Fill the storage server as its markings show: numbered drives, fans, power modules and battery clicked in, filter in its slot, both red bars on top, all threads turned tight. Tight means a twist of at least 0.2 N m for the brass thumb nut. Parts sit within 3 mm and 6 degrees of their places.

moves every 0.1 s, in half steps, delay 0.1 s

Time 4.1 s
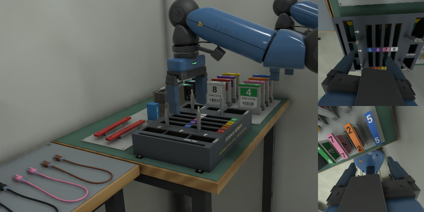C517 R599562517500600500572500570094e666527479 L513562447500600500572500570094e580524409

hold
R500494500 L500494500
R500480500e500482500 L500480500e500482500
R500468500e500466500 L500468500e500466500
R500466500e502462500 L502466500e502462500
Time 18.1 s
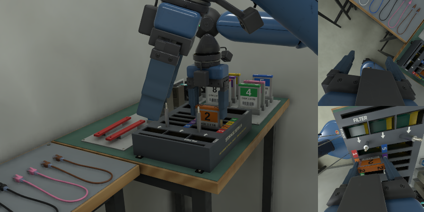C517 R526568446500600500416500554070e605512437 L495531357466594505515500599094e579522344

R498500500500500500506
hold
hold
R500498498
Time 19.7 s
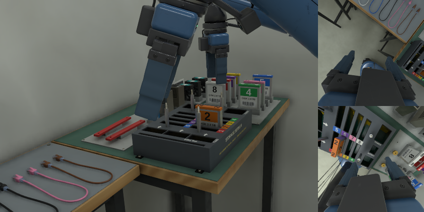C517 R538552481501600500504500600084e609512450 L494531357466594505515500599094e579521344

R534508592500580500500
R532510594502580500500
R532508594502580500500
R534508594502580500500
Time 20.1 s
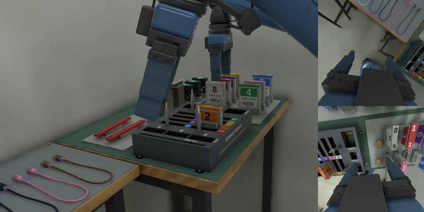C517 R545554502500600500561500579084e610510459 L494531357466594505515500599094e579521344

R534510592502578500500
R532508592500578500500
R534508592500580500500
R534508592502580500500
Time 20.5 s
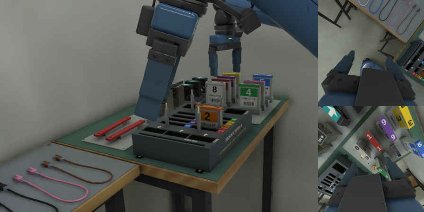C517 R552556522500600499595500530084e610505469 L494531357466594505515500599094e579521344

R532508592502580500500
R532508592502578500500
R530508584502572500500
R526508572502562500500
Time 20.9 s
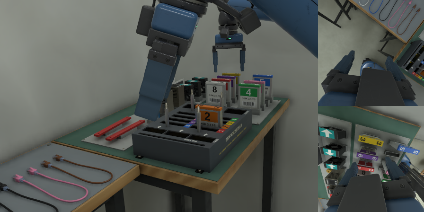C517 R560558543501600500596499471084e609498482 L494531357466594505515500599094e579521344

R518508548500542500500
R508508524500522502500
hold
R500500500
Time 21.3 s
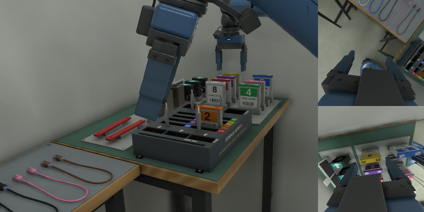C517 R563560552500600499584500445084e609493487 L494531357466594505515500599094e579521344

hold
hold
R502510500
R502522500502500498500
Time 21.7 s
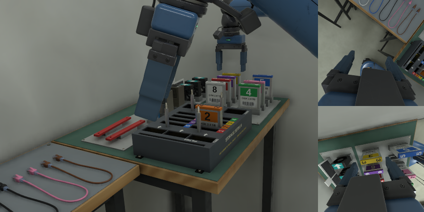C517 R563560552500600500584500446084e609493487 L494531357466594505515500599094e579521344

R500530500
R500532500
R500530500
R500524500500500500460
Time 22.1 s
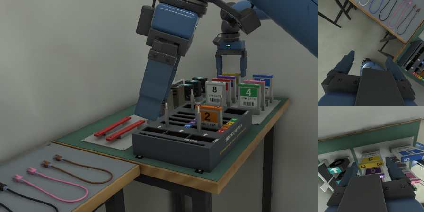C517 R563567552501600500584500446084e608492488 L494531357466594505515500599094e579521344

R500512500500500500460
R500502500500500502460
hold
R502498498500500500500
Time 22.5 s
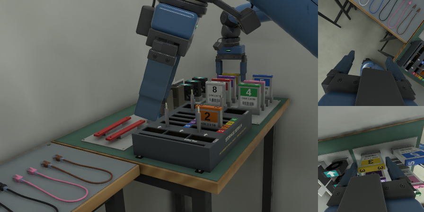C517 R563570552500600500584500446079e608492488 L494531357466594505515500599094e579521344

R500498500500500500460
R500496500500500500490
R500486500500500500490
R500470500500500500490
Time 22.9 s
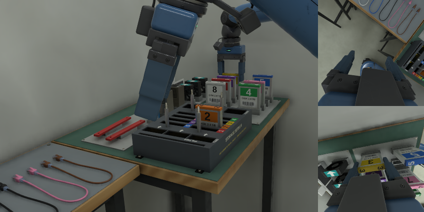C517 R563569552500600500584500446070e608492488 L494531357466594505515500599094e579521344

R500446498
R500424496500498500500
R496408488500490500500
R492400478500482498500
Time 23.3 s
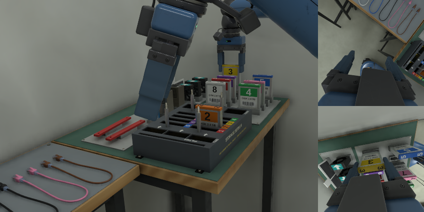C517 R563556551500600500585500447070e609495485 L494531357466594505515500599094e579521344

R488402462500466498500
R484412448502454500500
R486434434510448506500
R490454424518444512500
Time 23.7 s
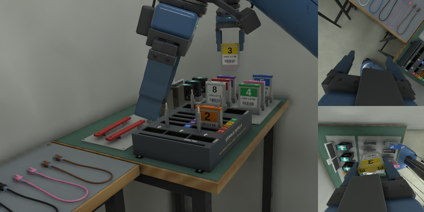C517 R560536542499600503596502472070e609500479 L494531357466594505515500599094e579521344

R490470416522436512500
R488478412524430510500
R484488410520428506500
R480496414516426500500
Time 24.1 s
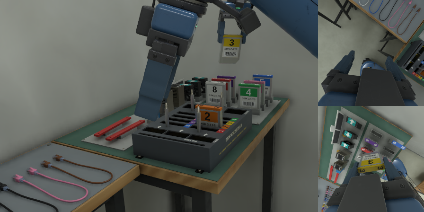C517 R557530524486598516597511522070e616511463 L495531357466594505515500599094e579521344

R478500416516424496500
R476500416516424494500
R476500416514426494500
R476500418514426494500
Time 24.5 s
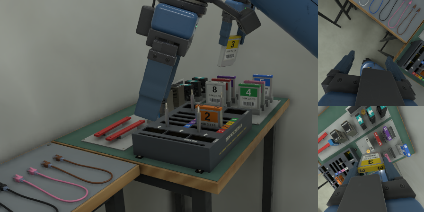C517 R552530505479596517569502573070e620515452 L494531357466594505515500599094e579521344

R476500418514426494500
R476500418514426494500
R476500420514426494500
R474500420514426494500
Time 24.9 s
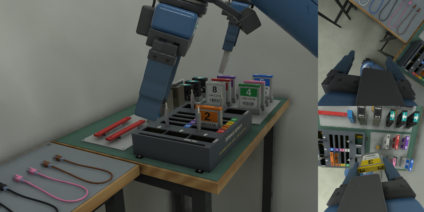C517 R547530487474595515519490598070e622517446 L494531357466594505515500599094e579521344

R474504420514426492500
R474506420514428492500
R472514422512426488500
R468524424510428486500
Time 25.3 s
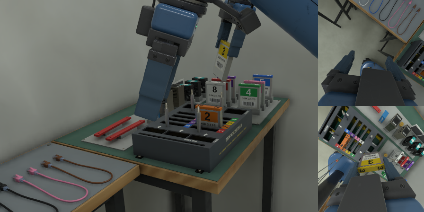C517 R541532469473596510463480591070e621518441 L494531357466594505515500599094e579521344

R464542428506432480500
R462558438502438472500
R464568458496454468500
R470568476494474468500
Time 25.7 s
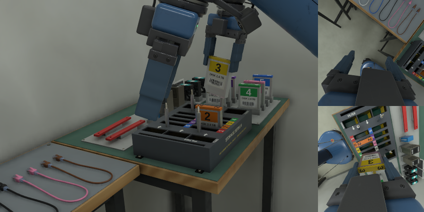C517 R533543454488599503421489561070e611514439 L495531357466594505515500599094e579521344

R482554490496490480500
R496534498
R504514500500500500500
R504502500
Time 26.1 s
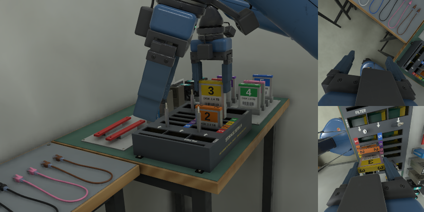C517 R530554452501600500416501554070e607512439 L494532357466594505515500599094e579521344

hold
hold
hold
hold
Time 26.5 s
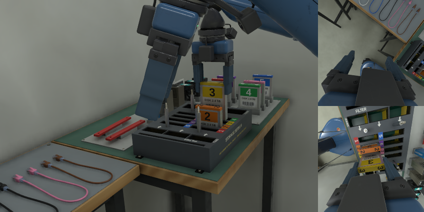C517 R530554452501600500416500554070e607512439 L495531357466594505515500599094e579521344

R500502502500500502500
R500506502
R500510500
R500514500
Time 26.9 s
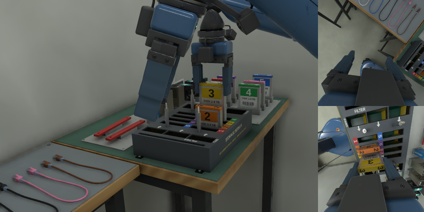C517 R530555453500600500416500554070e607513439 L494531357466594505515500599094e579521344

R500520500
R500524500
R500530500
R502534500
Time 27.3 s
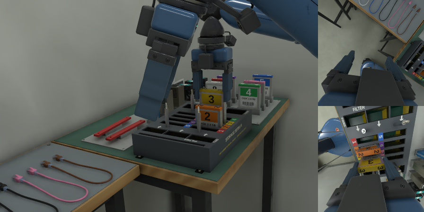C517 R530560453500600500416500554070e608513439 L494531357466594505515500599094e579521344

R500548502
R498542502498500500500
R498530500
R500520500
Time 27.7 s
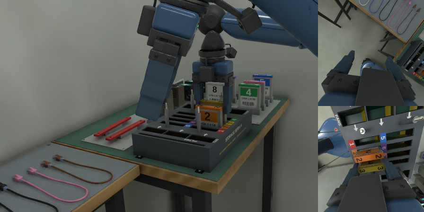C517 R530568453500600499416501554070e609513439 L494531357466594505515500599094e579521344

hold
R498518502
hold
hold
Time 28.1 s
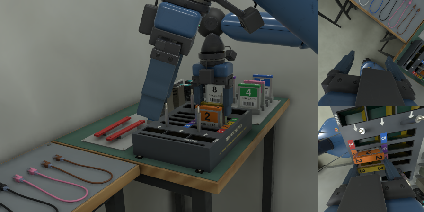C517 R530568452500600499416500554070e608513439 L495531356466594505515500599094e579521344

R498508500
R498502500500500502510
R498502500500500502506
hold
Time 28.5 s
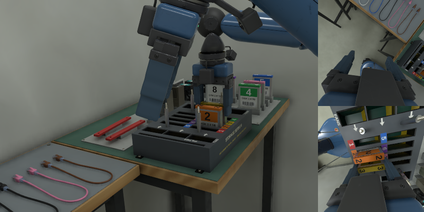C517 R530568452500600499416500554071e609513439 L495531357466594505515500599094e579522344

R500500500
hold
hold
R502496500
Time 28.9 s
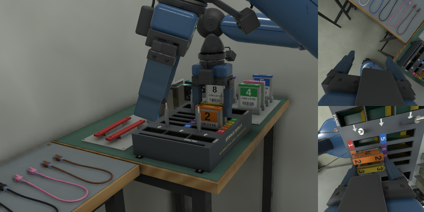C517 R530569453499600500416500554076e609513439 L494531357466594505515500599094e579521344

R500486500
R500476500
R502466504
R508464510500500500508
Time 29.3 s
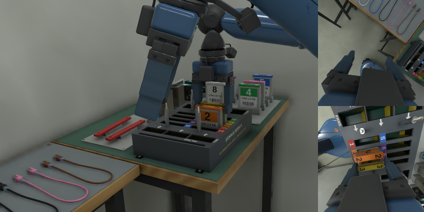C517 R530565453499600499416500554076e609513439 L494531357466594505515500599094e579521344

R522474530
R538488552
R552494570
R560496578
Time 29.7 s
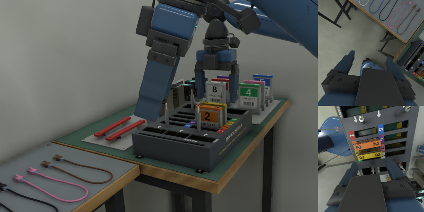C517 R536560461499600499416500554084e614515442 L494531357466594505515500599094e579521344

R560498582
R560498582502500498500
R562498582
R560498582
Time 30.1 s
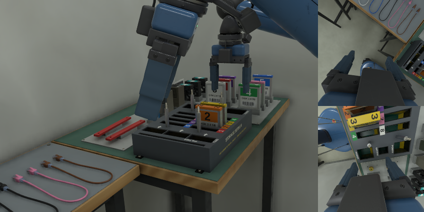C517 R549559479500600500416500554084e621517446 L495531357466594505515500599094e579521344

R560498582
R560500580
R554500572
R544500558
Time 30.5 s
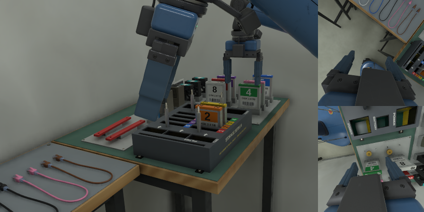C517 R562559497500600500416500554084e625517450 L494531357466594505515500599094e579521344

R526504536
R512506518
R504504506
hold
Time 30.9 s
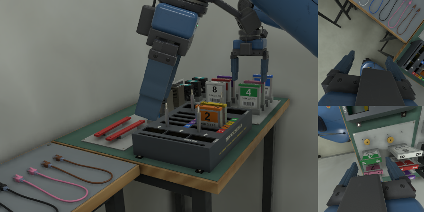C517 R568560504500600500416500554084e626517452 L494531357466594505515500599094e579521344

hold
hold
R502510500
R502520500
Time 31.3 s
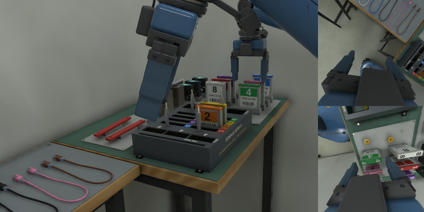C517 R568560504500600500416500554084e626517452 L494531357466594505515500599094e579521344

R502530498
R500534498
R500530500
R500522500
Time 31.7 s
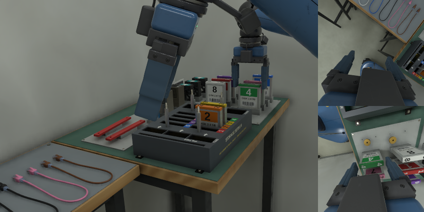C517 R568567504500600500416500554084e627518451 L494531357466594505515500599094e579521344

hold
R502502500
R502500500500498500460
R500500500500498500460
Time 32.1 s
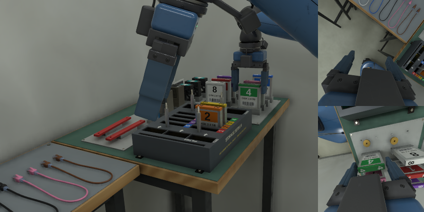C517 R568569504500600500416500554084e627518451 L494531357466594505515500599094e579521344

R500500500500500500460
hold
R500498500500500500460
R500498500500500500490
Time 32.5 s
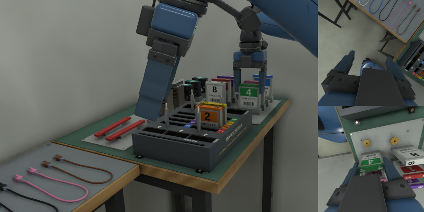C517 R568570504500600500416500554070e627518451 L494531357466594505515500599094e579521344

R500496500500500500490
R500484500500500500490
R500468498
R498446496
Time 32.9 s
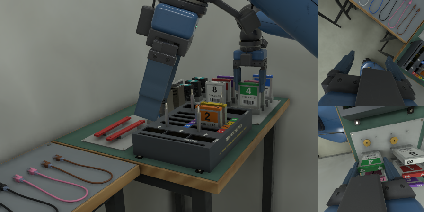C517 R568566504500600500416500554070e627518451 L494531357466594505515500599094e579521344

R494426490
R490422478504500506500
R486428464510500512500
R480432446512500518500
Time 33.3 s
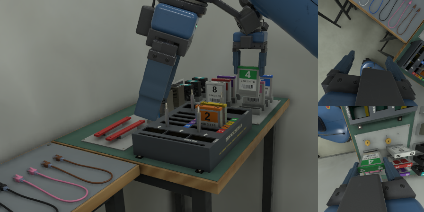C517 R566551500495600504416494554070e627518449 L494531357466594505515500599094e579521344

R472434432514500524500
R464442422510500522500
R454448416506500520500
R446456414500498518500
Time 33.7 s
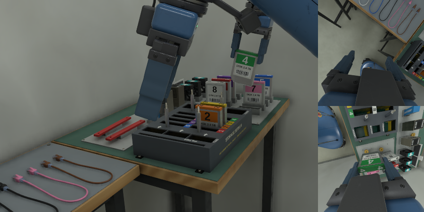C517 R558537483479597512418476553070e631520442 L495531357466594505515500599094e579521344

R442462414498498514500
R440468414496498512500
R438480416492498508500
R442516434490500494500
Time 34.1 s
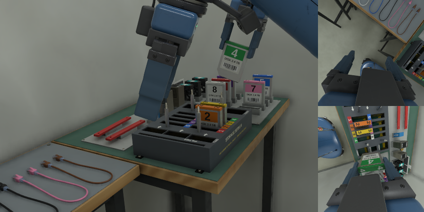C517 R545531464471595509420470552070e626519439 L494531357466594505515500599094e579521344

R450552456490500478500
R462568480490500470500
R472566498492500470500
R480554506494500474500
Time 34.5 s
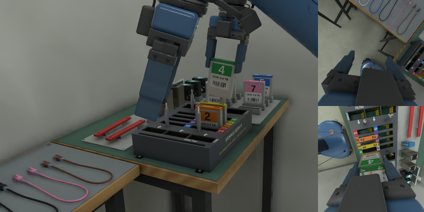C517 R536544458490599502416490554070e614516440 L494531357466594505515500599094e579521344

R488540504494500480500
R496532502496500490500
R500528500
R502516500502500500500
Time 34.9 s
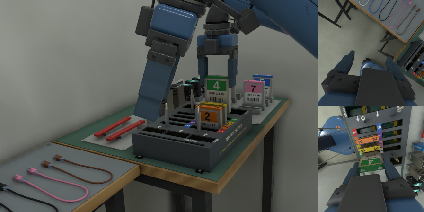C517 R534553459500600499416500554070e610514441 L494531357466594505515500599094e579521344

hold
hold
hold
R498504500
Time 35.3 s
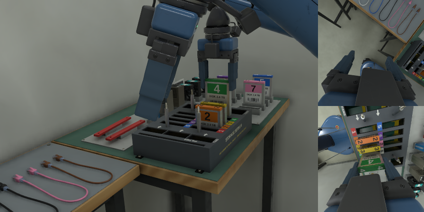C517 R535553459500600500416500554070e610514441 L494531357466594505515500599094e579521344

R498510500498500500500
R498514500
R500516500
R502518500
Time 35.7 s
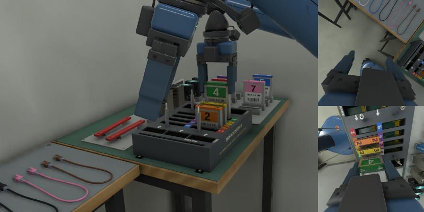C517 R534556459500600499416500554070e610514441 L494531357466594505515500599094e579521344

R500524498
R500532498
R500534500
R500536500
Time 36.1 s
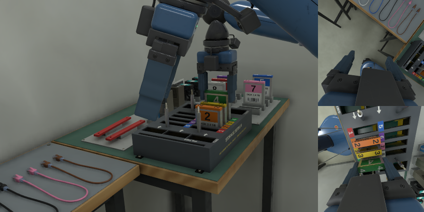C517 R534563459500600499416500554070e611514441 L494531357466594505515500599094e579521344

R500536500
R500530498
R500520498
hold
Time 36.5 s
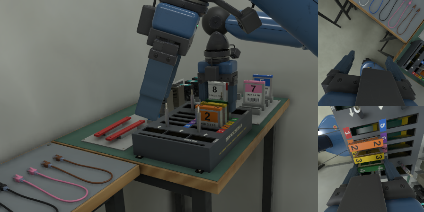C517 R534568459500600499416500554070e611514441 L495531357466594505515500599094e579521344

R500518500
hold
hold
R500510500
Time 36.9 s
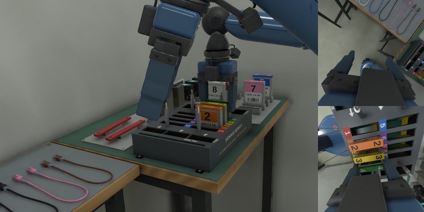C517 R534568459500600499416500554070e612514441 L495531357466594505515500599094e579521344

R500502500500500500510
R500500498500500500506
hold
hold
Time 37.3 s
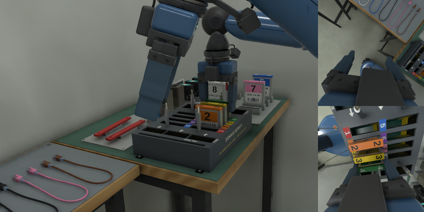C517 R534568459500600499416500554071e612515441 L494531357466594505515500599094e579522344

hold
hold
R500496500
R500486502
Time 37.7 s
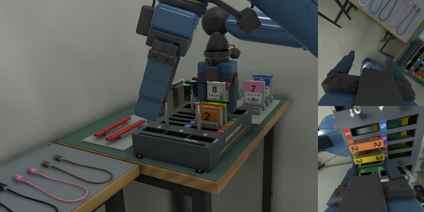C517 R534568459500600499416500554076e612515441 L494531357466594505515500599094e579521344

R500474502
R504466506
R510466514500500500508
R526476534
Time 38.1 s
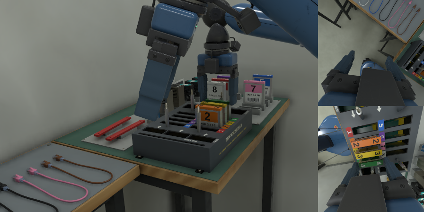C517 R535561460500600500416500554076e612514441 L494531357466594505515500599094e579521344

R544488558
R556496576
R562498584
R564498586
